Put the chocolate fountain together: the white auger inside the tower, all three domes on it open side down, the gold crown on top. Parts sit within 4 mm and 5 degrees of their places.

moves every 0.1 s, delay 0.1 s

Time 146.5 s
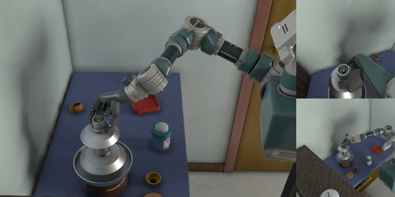C539 R460690456463577448419501559032t514515624i515578625m507545563r490542556l478541551e539653539

R501505499
R501505499
R501505498
R501505498
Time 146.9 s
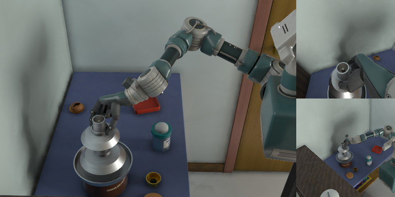C539 R460692456463577448419501559032t514515624i515578625m507545563r490542556l478541551e538654539

R501505498e500500500
R501505499
R502505499
R502505499
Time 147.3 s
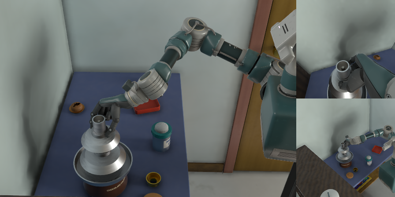C539 R460694456463577448419501559032t514515624i515578625m507545563r490542556l478541551e538654539

R501505499
R500505499
R501505499
R501505499
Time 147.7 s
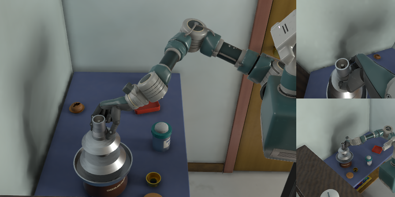C539 R460696456463577448419501559032t514515624i515578625m507545563r490542556l478541551e538655540

R501505499
R501505499
R501505498
R501505498
